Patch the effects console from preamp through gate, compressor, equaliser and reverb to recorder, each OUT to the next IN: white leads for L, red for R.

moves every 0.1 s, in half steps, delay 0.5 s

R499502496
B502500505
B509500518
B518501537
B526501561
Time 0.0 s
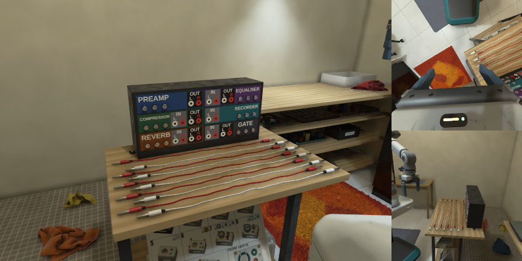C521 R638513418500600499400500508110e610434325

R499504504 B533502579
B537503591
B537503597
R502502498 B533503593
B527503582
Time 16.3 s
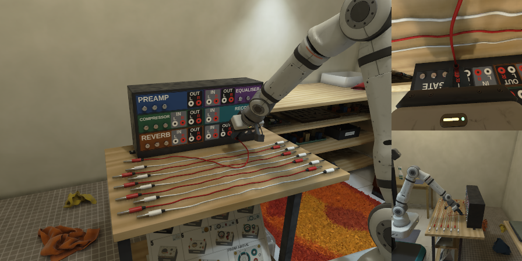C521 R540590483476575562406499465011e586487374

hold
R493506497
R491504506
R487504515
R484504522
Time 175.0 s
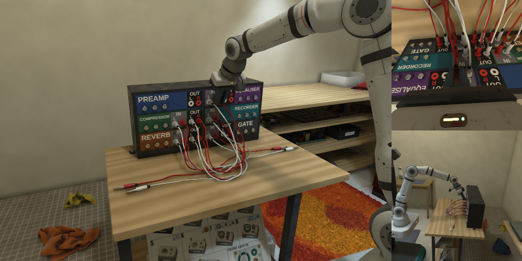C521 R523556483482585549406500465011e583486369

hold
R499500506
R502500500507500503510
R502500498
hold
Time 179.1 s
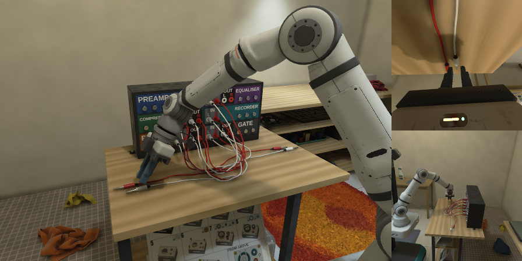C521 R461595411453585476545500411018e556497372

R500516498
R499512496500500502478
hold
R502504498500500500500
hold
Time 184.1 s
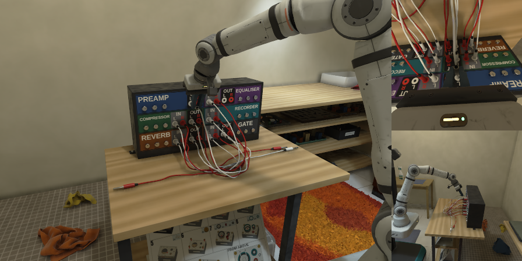C521 R501556468482584550406500466011e577487366

R497500507
R494500518
R491500524
R491500526
R490500531
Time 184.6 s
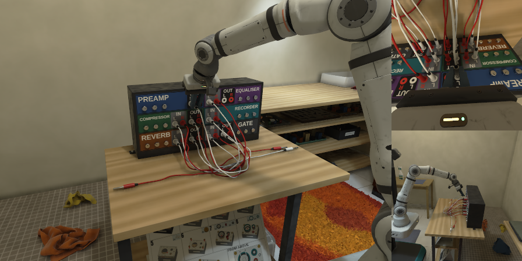C521 R501556470482585550406500466011e576487366

R489502535
R493502526
hold
R494500520
hold
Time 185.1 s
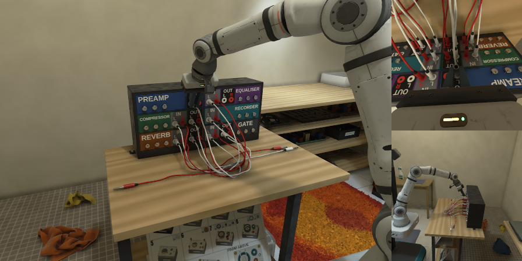C521 R500556473482585549406500466011e573489370

R496500517
R498500509
R502500498507500503510
R501500496
hold
hold
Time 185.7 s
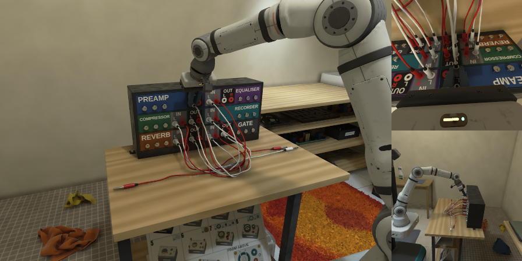C521 R499556475483586548406500466011e572490372

R501500496
R503490487
R503478475
R493462448500494500500
R477456423500484500500
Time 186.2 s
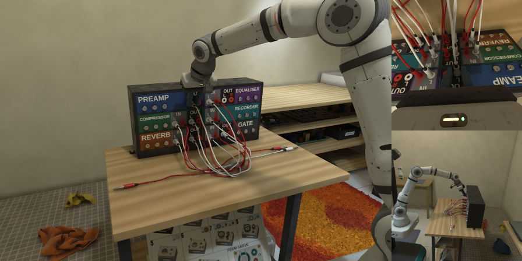C521 R499556475482585550406500466021e573489370

R450464402500466500500
R429482393500452500500
R413504392500444500500
R407520393500442500500
R404536398500440500500
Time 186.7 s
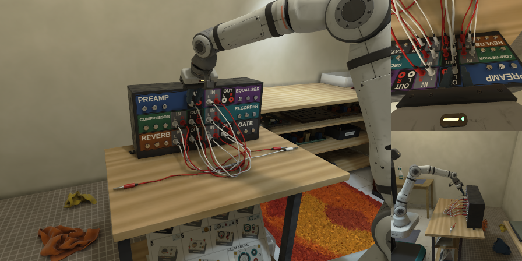C521 R498550466479584549408500461021e577486364

R405550404500440500500
R409564411500440500500
R416580416498440500500
R424596424498440500500
R436608434500440500500
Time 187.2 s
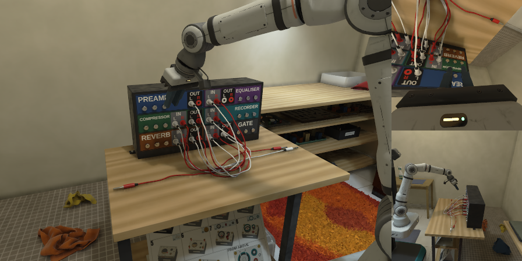C521 R477550440459584535435500424021e576485358

R452614449500440500500
R467612462500440500500
R480598476500440500500
R490578484500444500500
R496552491500456500500
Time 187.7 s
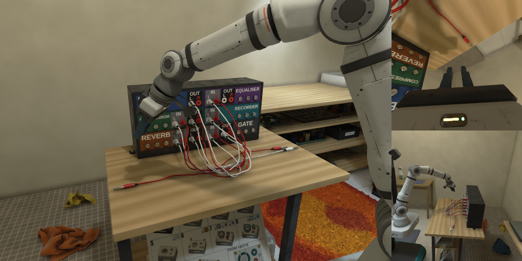C521 R457571421448585509482500402021e565490362

R498532492500470500500
R501516494502484500500
hold
R502502498
hold
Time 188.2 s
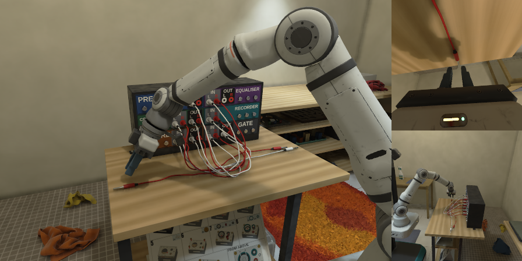C521 R452592415449585484530499405021e552499372

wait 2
R500514498500502500500
R500528498500504500500
R500536498
R502532498
R502522498
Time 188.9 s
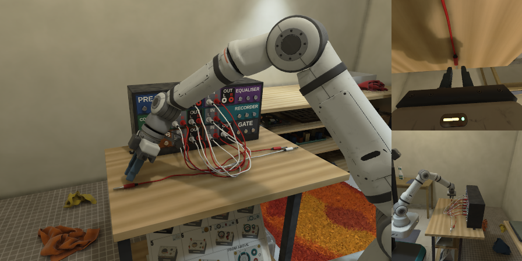C521 R452594414451585481536500407021e551500373

R502514498500500500479
R500508498
hold
hold
hold
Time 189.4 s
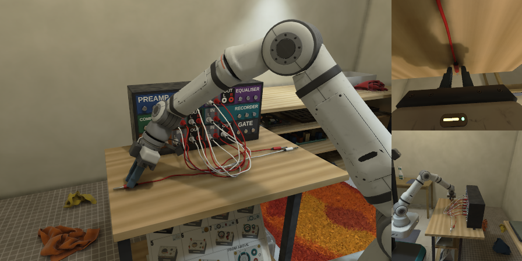C521 R452601415450585481535500406021e549502375

hold
hold
hold
R502490498
R502472498500502500500
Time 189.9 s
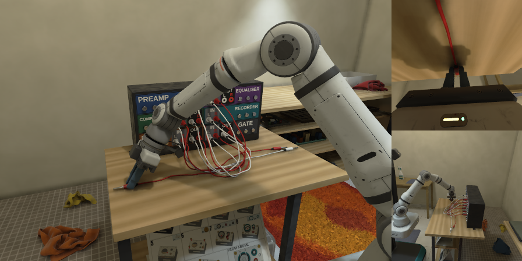C521 R452602415450585481535500406011e549503375

R504442499500512502500
R508418500500524500500
R519390504500538500500
R529376510500548500500
R545372517500552500500
R560380524500554500500
R581396532500554500500
R596412538500554500500
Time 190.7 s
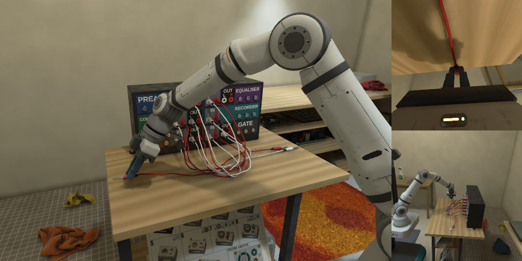C521 R453589415448585487524500403011e556496369

R608434546500554498500
R614452553500556498500
R615472565500556498500
R613486576500556500500
R603502588500554500500
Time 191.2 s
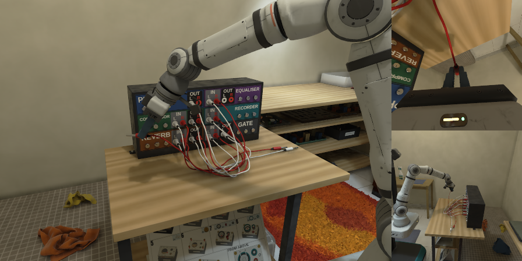C521 R468559422447584511479500402011e577484356

R591512597500554498500
R567522600500556498500
R548528596500556500500
R528526582500548500500
R516524564500538500500
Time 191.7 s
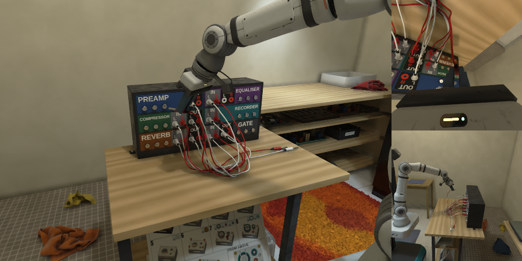C521 R496550439459584534436499423011e590481350

R507518541500524500500
R503512524500512500500
R502504510
hold
R500502498
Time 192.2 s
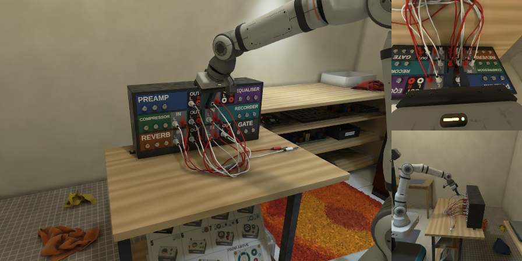C521 R509554462477585548409499458011e584484359

hold
hold
hold
R499500496
R498500500502500500500
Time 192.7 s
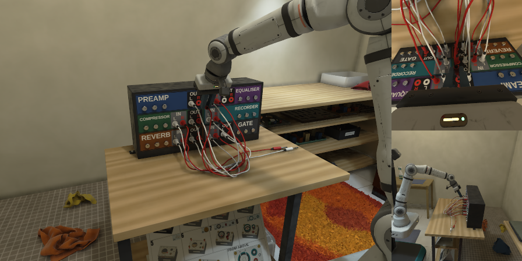C521 R510556467481585550406499466011e582485362

R495500503
R493500506502502500500
R493500508
R495500507
R497500507
R497500507
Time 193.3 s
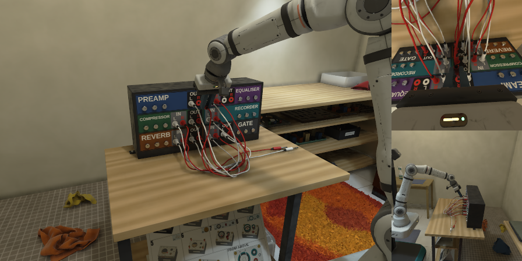C521 R510556468481585550406500466011e581485363

R496500509
R496500509
R497500505
hold
hold
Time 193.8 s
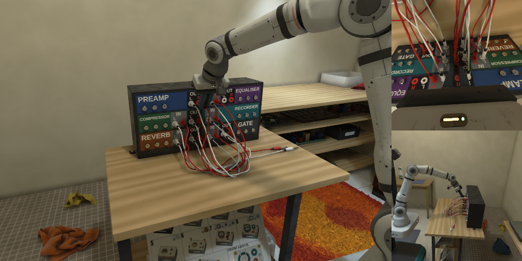C521 R508556471482584551406500467011e580486365

R497500507
R495500513
R494502518
R492502520502500500500
R491502523
R489502527
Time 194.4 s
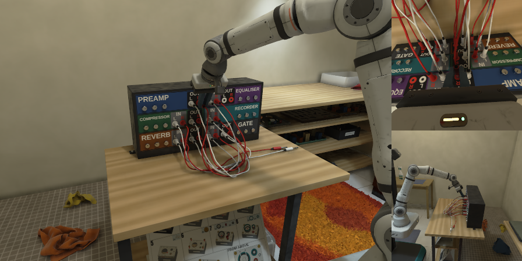C521 R508556473482584550406500467011e579486367

R490502529
R490504529
hold
R493504522
hold
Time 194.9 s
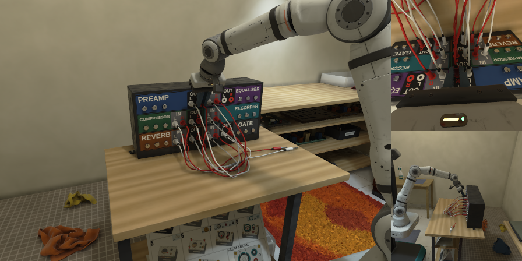C521 R506556476483585550406500467011e576488370

hold
R497504507
R502502498507500503510
R501502496
hold
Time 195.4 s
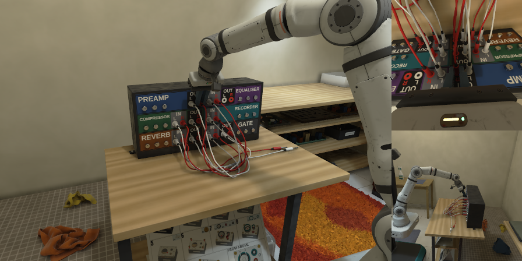C521 R506556478483586549406500466011e575489372

R501500496
R501498494
R504490489
R510482481500502500500
R528468469500506500500
